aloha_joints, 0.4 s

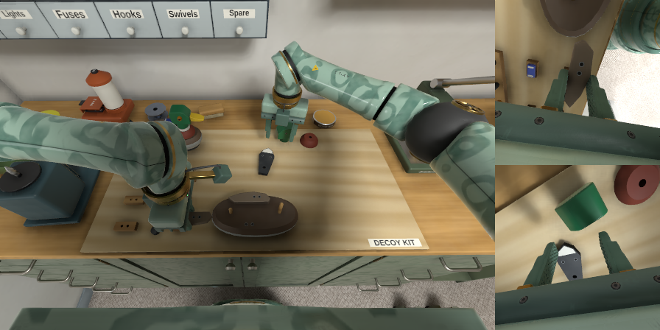R joints 80 15 -79 66 -143 110 28, 562 -94 66, 0 -1 -100, -23 -97 1, 57. L joints 86 38 -94 137 113 -109 45, 298 125 98, 0 1 -100, -100 -1 0, 27. Torso joints 364. Base. Head 0 54. Camera 131 0 511, 59 0 -81, 0 -100 0
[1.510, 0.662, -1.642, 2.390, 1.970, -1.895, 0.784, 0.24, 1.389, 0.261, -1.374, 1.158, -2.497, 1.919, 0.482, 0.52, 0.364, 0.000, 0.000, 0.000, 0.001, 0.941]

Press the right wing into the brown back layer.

[1.575, 0.306, -1.658, 2.211, 2.015, -1.863, 0.938, 0.12, 1.389, 0.262, -1.374, 1.159, -2.497, 1.918, 0.483, 0.52, 0.364, 0.000, 0.000, 0.000, 0.003, 0.942]
